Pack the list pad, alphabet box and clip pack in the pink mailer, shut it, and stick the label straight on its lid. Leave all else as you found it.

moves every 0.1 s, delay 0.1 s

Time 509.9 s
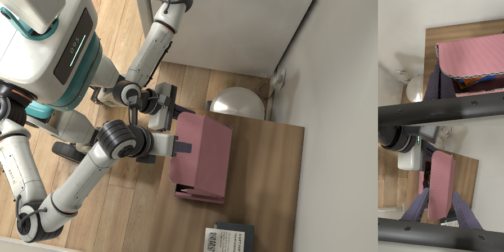C575 R493751303543589513590459486056e415732254 L510787329577563489487499401002e489735404

R517505508491485498500
R516508507492486498500
R513510507493488498500
R506512504495493499500
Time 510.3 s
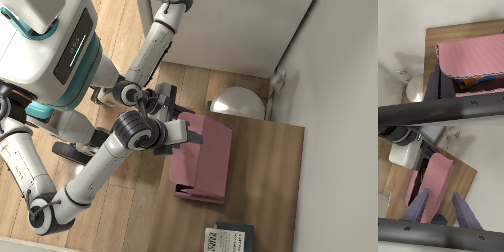C575 R500753306543590511589456512056e421732258 L510787329577563489487499401002e489735404

R499514503 L500500500499500500518
R496513501
R496511500500500500500
R497507500
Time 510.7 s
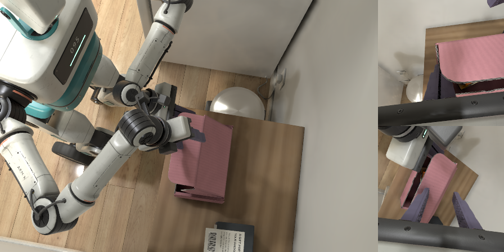C575 R501759308543590510587456520056e422734258 L510787328577563489487499401002e489735404

hold
hold
hold
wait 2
L491497501e497491497
